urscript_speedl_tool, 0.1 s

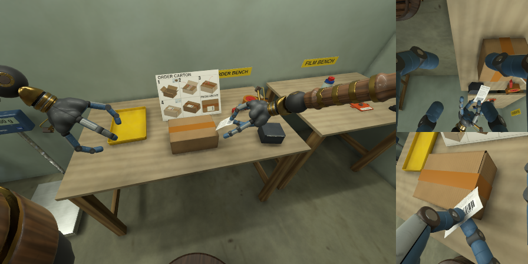R 180 524 615, -71 61 36, 56 79 -24, 0, tips 0 -8 178, 124 0 174, 0 8 178, -121 0 175. L -337 432 422, 58 81 11, -69 41 60, 95, tips 0 58 179, 58 0 179, 0 -57 178, -57 0 179. Base. Head 9 45. Camera 733, 0 70 71, 100 0 0

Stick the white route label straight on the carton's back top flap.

speedl(in_tool([-0.047, -0.108, 0.135, -0.05, -0.55, -0.39]), a=5) # right
rq_move(255) # right
set_thumb([0.000, 0.000, 0.000]) # right
set_index([0.000, 0.000, 0.000]) # right
set_middle([0.000, 0.000, 0.000]) # right
set_ring([0.000, 0.000, 0.000]) # right
speedl(in_tool([-0.156, 0.022, 0.130, -0.44, 0.43, 0.00]), a=5) # left
rq_move(138) # left
set_thumb([0.000, -0.049, -0.002]) # left
set_index([-0.040, 0.000, -0.001]) # left
set_middle([0.000, 0.038, -0.001]) # left
set_ring([0.050, 0.000, -0.001]) # left
set_base([0.000, 0.000, 0.00])
set_head([0.00, 0.00])
